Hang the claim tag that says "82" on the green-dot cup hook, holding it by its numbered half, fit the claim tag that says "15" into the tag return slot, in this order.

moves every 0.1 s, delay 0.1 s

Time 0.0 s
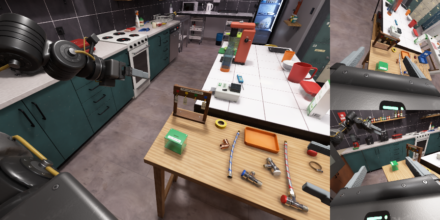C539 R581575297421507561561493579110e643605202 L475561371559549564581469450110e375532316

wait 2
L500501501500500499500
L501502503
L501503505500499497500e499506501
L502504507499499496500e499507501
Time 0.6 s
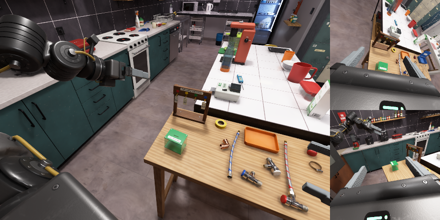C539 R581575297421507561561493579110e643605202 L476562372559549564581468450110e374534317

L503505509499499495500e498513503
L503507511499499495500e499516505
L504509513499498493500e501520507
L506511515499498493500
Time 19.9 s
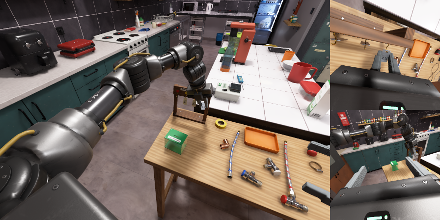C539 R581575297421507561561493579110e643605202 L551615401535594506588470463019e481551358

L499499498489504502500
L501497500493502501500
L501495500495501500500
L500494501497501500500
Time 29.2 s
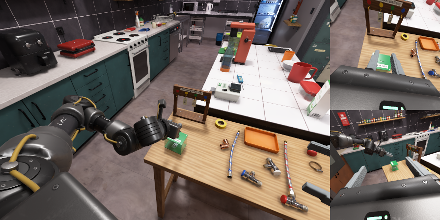C539 R581575297421507561561493579110e643605202 L514612365541555572587500450033e424586353

hold
hold
L500500500
hold
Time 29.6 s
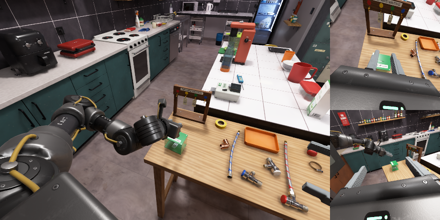C539 R581575297421507561561493579110e643605202 L514611365541555573587500451033e424586353

hold
hold
hold
hold
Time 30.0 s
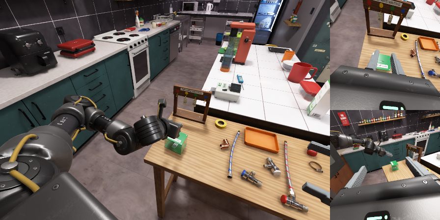C539 R581575297421507561561493579110e643605202 L514611365541555573587500451033e424586353

hold
hold
hold
hold
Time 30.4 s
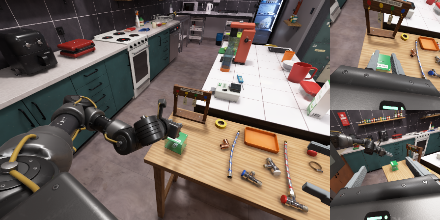C539 R581575297421507561561493579110e643605202 L514611365541555573587500451033e424586353

done
